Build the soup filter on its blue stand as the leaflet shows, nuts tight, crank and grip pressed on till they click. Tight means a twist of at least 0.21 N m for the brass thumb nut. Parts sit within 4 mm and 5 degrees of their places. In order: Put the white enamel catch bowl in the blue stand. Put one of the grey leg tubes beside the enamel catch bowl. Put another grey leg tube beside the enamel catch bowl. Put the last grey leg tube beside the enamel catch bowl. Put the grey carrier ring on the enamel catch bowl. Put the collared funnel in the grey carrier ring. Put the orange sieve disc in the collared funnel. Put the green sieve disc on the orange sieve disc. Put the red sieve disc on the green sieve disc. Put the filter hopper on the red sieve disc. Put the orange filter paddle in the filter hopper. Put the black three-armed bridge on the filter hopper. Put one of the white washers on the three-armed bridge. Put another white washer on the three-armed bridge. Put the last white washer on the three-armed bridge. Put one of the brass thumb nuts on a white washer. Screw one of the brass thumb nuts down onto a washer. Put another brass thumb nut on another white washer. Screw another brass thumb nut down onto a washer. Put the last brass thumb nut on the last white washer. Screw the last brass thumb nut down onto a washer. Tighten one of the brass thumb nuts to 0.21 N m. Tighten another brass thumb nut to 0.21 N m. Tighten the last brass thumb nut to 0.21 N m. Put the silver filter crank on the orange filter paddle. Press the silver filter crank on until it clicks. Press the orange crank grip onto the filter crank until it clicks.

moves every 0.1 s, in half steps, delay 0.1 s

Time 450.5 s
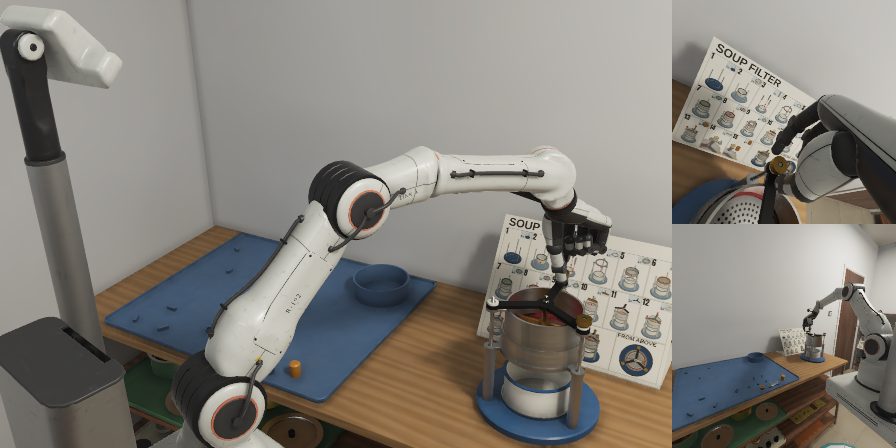C525 R610690589501600500570499571009t505544677i538586678m510564599r486559588l469558579e501613509

Rt508512499i494488497
Rt511513499i493487497
Rt512508500i495492498
Rt512507499i495492497
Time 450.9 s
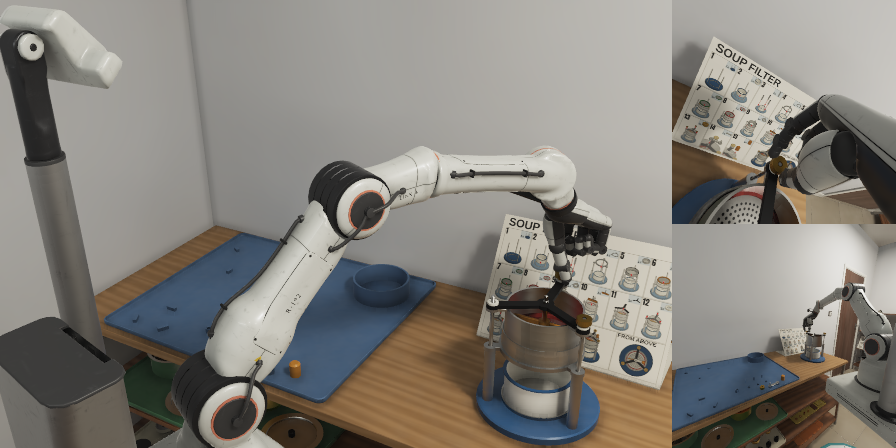C525 R610690589501600501570499571000t504551677i537579678m510564599r486559588l469558579e501613509

Rt513508498i494492496
Rt513509497i494492495
Rt513510497i493491496
Rt514511497i493491496
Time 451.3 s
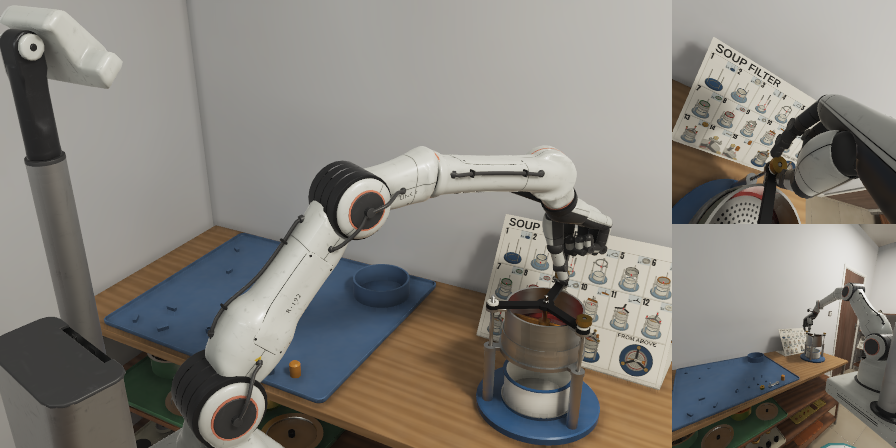C525 R610690589501600501570499571005t509547677i533583678m510564599r486559588l469558579e501613509

Rt513512496i493490496
Rt512513496i495488496
Rt510514496
Rt503499500i498502500
